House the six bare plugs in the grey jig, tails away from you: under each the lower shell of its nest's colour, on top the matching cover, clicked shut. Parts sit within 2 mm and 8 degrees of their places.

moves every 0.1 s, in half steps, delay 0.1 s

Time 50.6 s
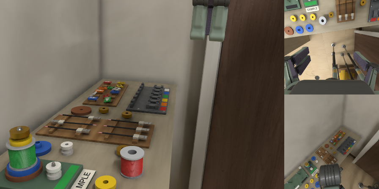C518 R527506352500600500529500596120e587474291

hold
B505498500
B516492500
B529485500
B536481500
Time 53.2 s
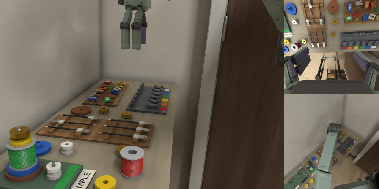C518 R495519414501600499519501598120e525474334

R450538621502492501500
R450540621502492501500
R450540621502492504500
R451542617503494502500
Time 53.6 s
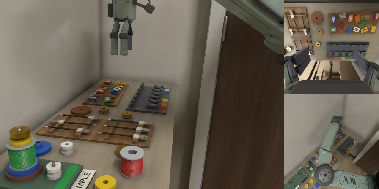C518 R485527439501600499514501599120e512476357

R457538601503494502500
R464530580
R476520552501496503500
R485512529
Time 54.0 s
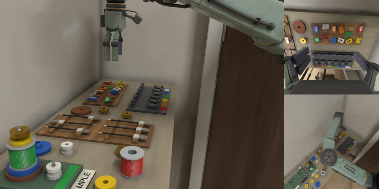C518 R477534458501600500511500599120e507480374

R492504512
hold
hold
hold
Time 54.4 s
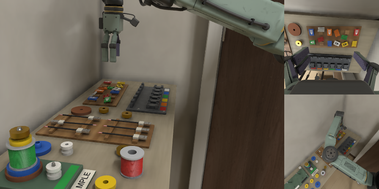C518 R476535461500600500510500600120e506481376

hold
R503504507500500500460
R503510517500500500460
R504520529500500500460
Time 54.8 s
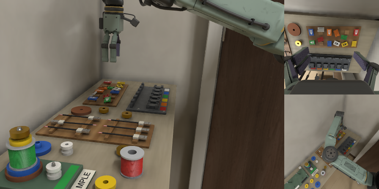C518 R476536461500600500509500600120e506481376

R506528541
R509536550
R510540556
R511542558500500500460
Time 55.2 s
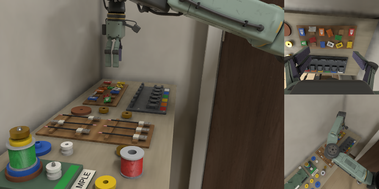C518 R478542470500600500509500600113e505483383

R509542560502500501460
R509542557502500501460
R508542555502500501460
R509538547500500500460
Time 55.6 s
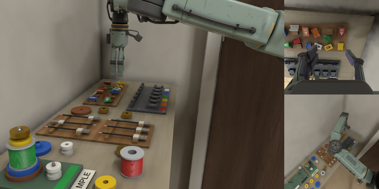C518 R480551483500600500509500600073e504490396

R507532539500500500460
R503520524502500501462
R501512513
hold
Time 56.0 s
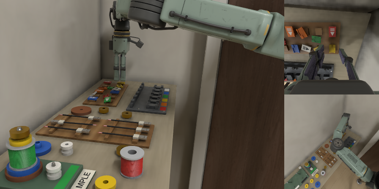C518 R481556489500600500509500600037e504493401

R502502501500500500500
R500500500
hold
hold
R500514500
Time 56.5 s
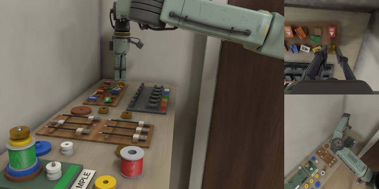C518 R481557489500600500509500600026e504493402

R500528500
R500526500
R501512498500500500490
hold
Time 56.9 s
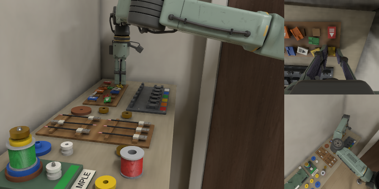C518 R481561489500600500509500600026e504495402

hold
hold
R499498502500500500492
hold
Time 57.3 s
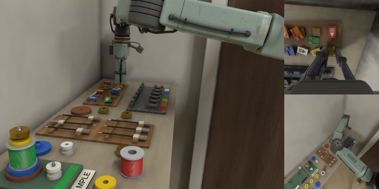C518 R481561489500600500509500600021e504495401

hold
R500492500
R502480497
R511460488
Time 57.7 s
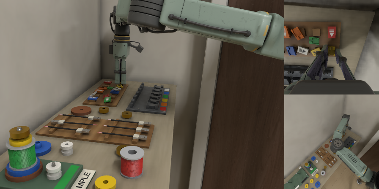C518 R481560489500600500509500600021e504494402

R524448473500502500500
R544452443
R565470416499504497500
R579486399499504497500e505466391
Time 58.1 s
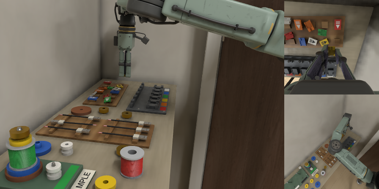C518 R489550479499600501511499599021e504487389

R585496396499504497500
R583512397498504499500
R582526399498504499500
R569530414498504496500
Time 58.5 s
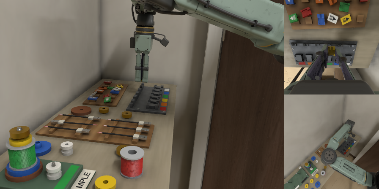C518 R504551460499600501513499599021e506483372

R557526432
R535520456499502497500
R519516476
hold
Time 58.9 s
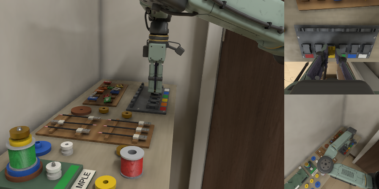C518 R514556448500600501515499599021e509484359

R501504498
R500500500
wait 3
R499504502
R498510503
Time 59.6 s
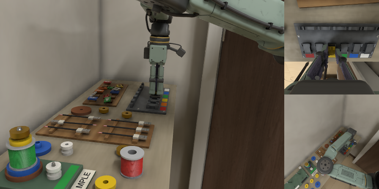C518 R514556447500600500515499599021e509484358

R498512503
R499510502
R501506498
hold
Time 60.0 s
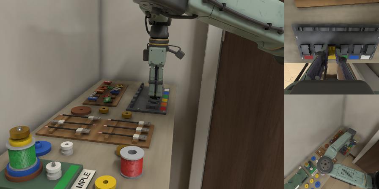C518 R514559448500600501515499599021e508485358

hold
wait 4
R499500502499500502510
R500500500499500502505
R500500500
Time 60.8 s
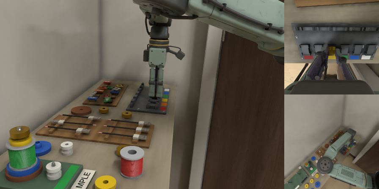C518 R514559448500600500515500599022e508485358

hold
R500496500
R500488500
R496478485500500500495
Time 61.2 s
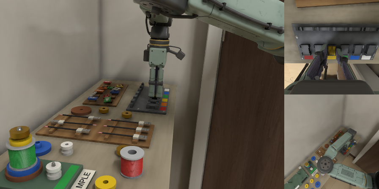C518 R514558448500600500515500599026e509485358

R491474460
R484470425
R478468395
R475472375
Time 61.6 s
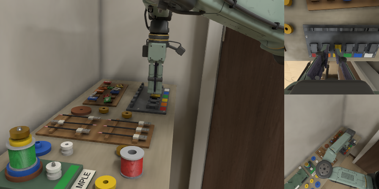C518 R512553438499600500515500599021e515482344

R475484368
R475496371
R472502369
R474512382498500499500
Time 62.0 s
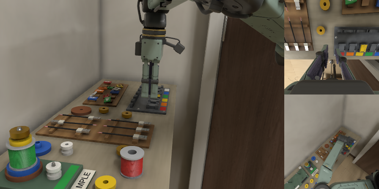C518 R506550411499600501515499599021e532486321

R480530406
R487538442
R493532471
R498518492
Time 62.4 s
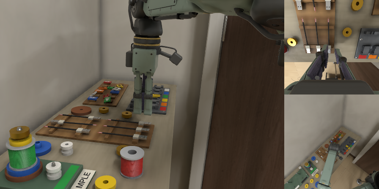C518 R503554395500600501515499599021e541490312

hold
R500502500
hold
hold
hold
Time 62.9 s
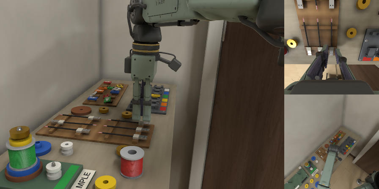C518 R503557393500600500515500599021e541491312

R498506499
R497512498
R498518499
R499518502
R499512502
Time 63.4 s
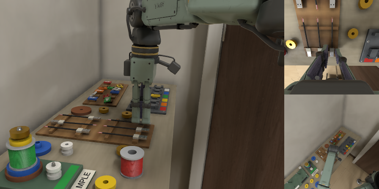C518 R502559393500600500515500599021e541492312

R500506500500500500489
hold
R500502500
hold
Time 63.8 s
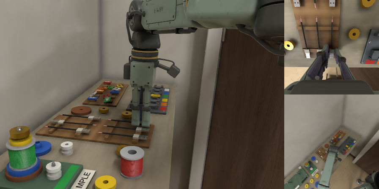C518 R502560393500600500515500599015e541493312

hold
R500500500500500500494
R500500500500500500504
R500492500
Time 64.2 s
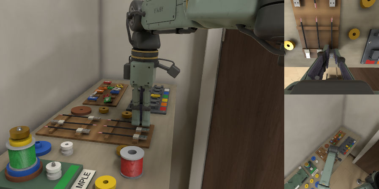C518 R502560393500600500515500599014e541493312

R501478503
R504458515
R508446535
R515454573
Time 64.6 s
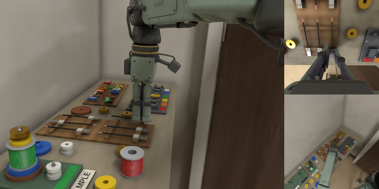C518 R503555395500600500515500599014e539489313

R524470609
R528488629
R529496634e417474603
R530502635e421480613
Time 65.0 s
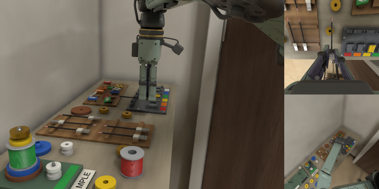C518 R507549417500600499515501599014e523483332

R531506631e431486617
R526516613e446496606
R521524592
R512530560
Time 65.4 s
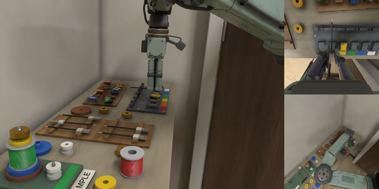C518 R513551442500600499515501599014e511481354

R507528529
R502518508
hold
hold
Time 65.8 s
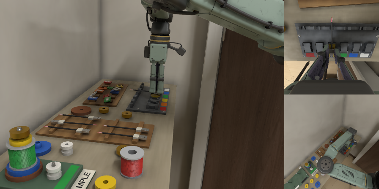C518 R515556448500600500515500599014e509483358

hold
R497504501
R497508501
R500510500
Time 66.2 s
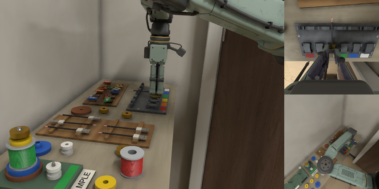C518 R514557448500600500515500599014e509484358

R500510500
R500508500
R500506500
hold
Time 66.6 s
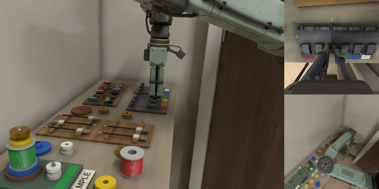C518 R514558448500600500515500599014e509484358

hold
hold
R500500500500500500510
R500500500500500500506
hold
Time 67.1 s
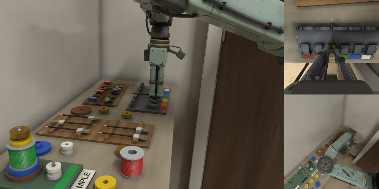C518 R514558448500600500515500599020e509484358

hold
R500496500
R500488500
R494480505500490500506
R483478515500470500500
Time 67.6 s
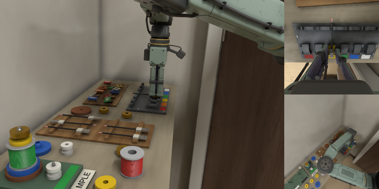C518 R514557448500600500515500599020e509483359

R468478529500446500500
R455476540500424500500
R449476545500414500500e487506540
R446478546502408501500e487510540
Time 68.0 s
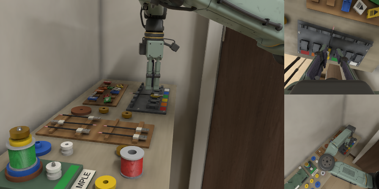C518 R507552454500600500474500596026e508481365

R446488546502408501500
R448494544500408500500
R448498547500408500500
R445500547501408503500
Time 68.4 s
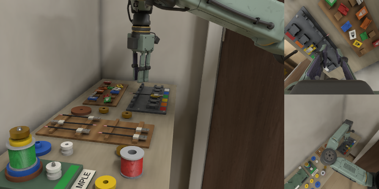C518 R498550462501600500426501567026e507481372

R448502547501410503500
R448504544502408501500
R452514542502416501500
R459528535500428500500
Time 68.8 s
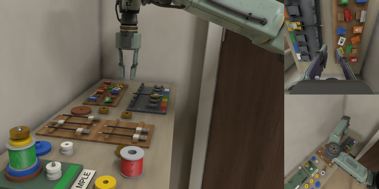C518 R486550473500600500400500500026e506480386

R473534525499450502500
R484530513501472503500
R494516505502490501500
hold
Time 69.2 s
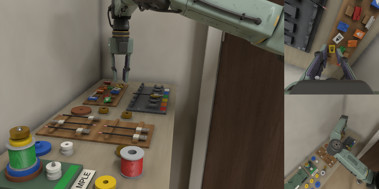C518 R481556477500600500405500470026e505483391

R500502500
hold
hold
hold
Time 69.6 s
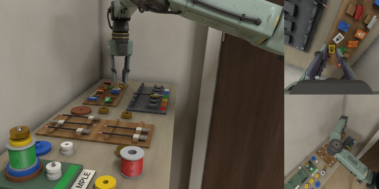C518 R481557477500600500405500470026e505483391

R500514500
R500526500
R500524500
R500510500499500502487
R500502500
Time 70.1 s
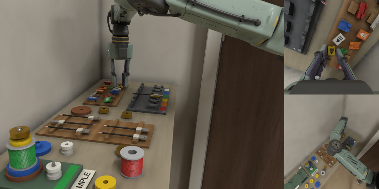C518 R480560477500600500405500470026e505485391

R500500500500500500500
hold
hold
hold
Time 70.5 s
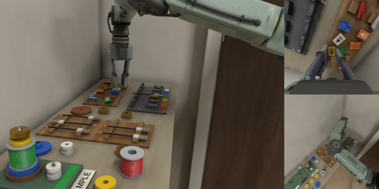C518 R480561477500600500405500470021e505485391

R500500500500500500490
R500492500
R503480499500504500500
R510462492500516500500
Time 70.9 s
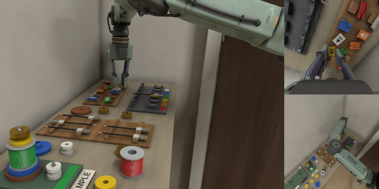C518 R481560477500600500405500470020e505485391

R520452482500534500500
R532456471500558500500
R545468460500578500500
R550484457498586499500
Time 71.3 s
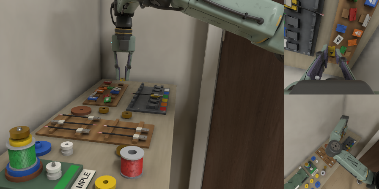C518 R484552474500600500400500492020e506480386

R551494455498588499500
R551500455498588499500
R554500454499590497500
R550504457499588497500
